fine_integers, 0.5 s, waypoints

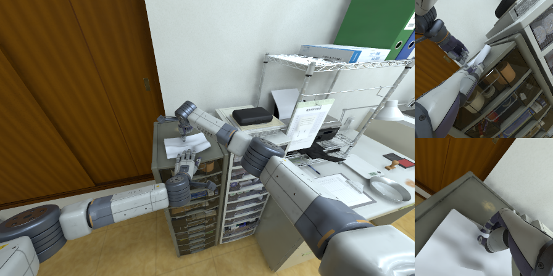R 773 -68 1064, 0 0 -100, 100 -1 0, 0, tips 16 38 123, 16 56 124, 7 44 71, -10 41 63, -21 40 57. L 588 -69 996, 41 -11 -90, -88 23 -43, 30, tips 55 -104 75, 27 -144 97, 4 -154 101, -17 -145 97, -40 -124 84. Base. Head -15 36. Camera 132 -22 1522, 78 -21 -59, -26 -97 0
77287,-6847,106447,22292,22110,50,0,1580,3836,12311,1614,5644,12428,667,4358,7149,-1001,4066,6341,-2111,3973,5715,58805,-6902,99648,-17318,22411,-5057,3010,5511,-10373,7470,2680,-14374,9677,397,-15392,10073,-1745,-14476,9711,-4033,-12374,8442,0,0,0,-2625,6272

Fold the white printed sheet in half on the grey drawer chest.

79024,-6934,106581,22128,21914,259,783,1436,3053,12505,1494,6264,12565,567,4362,7411,-999,4069,6583,-2145,3960,5972,58853,-6873,99094,-17440,22570,-4789,1510,5554,-10381,7470,2584,-14050,9969,597,-14792,10773,-1744,-14271,10017,-4058,-12457,8314,0,10,-2,-2652,6265
